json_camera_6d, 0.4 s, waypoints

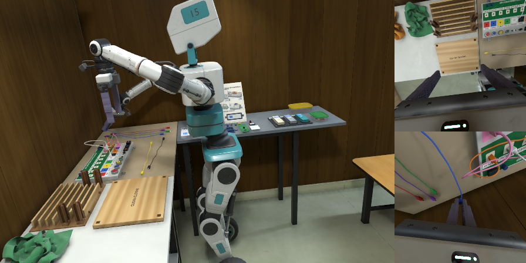R -621 -18 1938, -58 76 30, -43 3 -90, 11. L -328 -67 1145, 10 93 34, -5 -34 94, 128. Base. Camera 1481, -10 -93 -34
{"right": {"position": [-0.621, -0.018, 1.938], "rotation": [0.699, 0.647, -0.306, -0.426, 0.032, -0.904], "gripper": 0.011}, "left": {"position": [-0.328, -0.067, 1.145], "rotation": [-0.993, 0.114, -0.009, -0.047, -0.338, 0.940], "gripper": 0.128}, "base": [0.000, 0.000, 0.000]}

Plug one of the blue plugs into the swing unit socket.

{"right": {"position": [-0.569, -0.037, 1.850], "rotation": [0.295, 0.456, -0.839, -0.807, -0.351, -0.475], "gripper": 0.007}, "left": {"position": [-0.328, -0.067, 1.144], "rotation": [-0.994, 0.113, -0.009, -0.047, -0.338, 0.940], "gripper": 0.128}, "base": [0.000, 0.000, 0.000]}
